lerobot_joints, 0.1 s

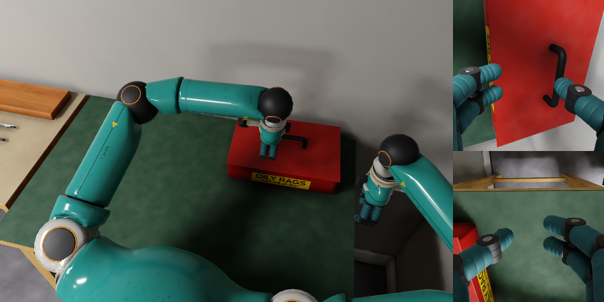R joints 132 103 -80 118 -70 95 37, 440 -334 144, 9 2 -100, -99 -13 -10, 28, tips 0 -23 145, 12 22 146, -12 22 147. L joints 145 32 -81 83 -88 93 90, 545 -69 181, 40 7 -91, 90 13 41, 49, tips 0 34 145, 12 -33 147, -12 -33 146. Torso joints 336. Base. Camera -141 -179 924, 62 21 -75, 33 -94 1
{"right_j1.pos": 132.1, "right_j2.pos": 103.0, "right_j3.pos": -79.5, "right_j4.pos": 117.6, "right_j5.pos": -70.1, "right_j6.pos": 95.1, "right_j7.pos": 37.5, "right_grip.pos": 22, "right_thumb_x.pos": 0.0, "right_thumb_y.pos": -23.1, "right_thumb_z.pos": 145.4, "right_index_x.pos": 11.5, "right_index_y.pos": 22.1, "right_index_z.pos": 146.4, "right_middle_x.pos": -11.5, "right_middle_y.pos": 21.9, "right_middle_z.pos": 146.6, "left_j1.pos": 145.4, "left_j2.pos": 32.1, "left_j3.pos": -81.1, "left_j4.pos": 82.6, "left_j5.pos": -88.2, "left_j6.pos": 93.4, "left_j7.pos": 89.7, "left_grip.pos": 39, "left_thumb_x.pos": 0.0, "left_thumb_y.pos": 33.6, "left_thumb_z.pos": 145.4, "left_index_x.pos": 11.5, "left_index_y.pos": -32.8, "left_index_z.pos": 146.6, "left_middle_x.pos": -11.5, "left_middle_y.pos": -32.7, "left_middle_z.pos": 146.4, "t1.pos": 335.7, "forward.pos": 0.0, "left.pos": 0.0, "turn_left.pos": 0.0}

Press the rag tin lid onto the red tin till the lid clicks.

{"right_j1.pos": 132.1, "right_j2.pos": 103.0, "right_j3.pos": -79.5, "right_j4.pos": 117.6, "right_j5.pos": -70.1, "right_j6.pos": 95.1, "right_j7.pos": 37.4, "right_grip.pos": 22, "right_thumb_x.pos": 0.0, "right_thumb_y.pos": -23.2, "right_thumb_z.pos": 145.4, "right_index_x.pos": 11.5, "right_index_y.pos": 22.4, "right_index_z.pos": 146.2, "right_middle_x.pos": -11.5, "right_middle_y.pos": 22.2, "right_middle_z.pos": 146.7, "left_j1.pos": 146.5, "left_j2.pos": 35.4, "left_j3.pos": -79.4, "left_j4.pos": 90.1, "left_j5.pos": -85.7, "left_j6.pos": 95.5, "left_j7.pos": 94.3, "left_grip.pos": 39, "left_thumb_x.pos": 0.0, "left_thumb_y.pos": 33.9, "left_thumb_z.pos": 145.5, "left_index_x.pos": 11.5, "left_index_y.pos": -33.8, "left_index_z.pos": 146.8, "left_middle_x.pos": -11.5, "left_middle_y.pos": -32.4, "left_middle_z.pos": 146.5, "t1.pos": 335.7, "forward.pos": 0.0, "left.pos": 0.0, "turn_left.pos": 0.0}
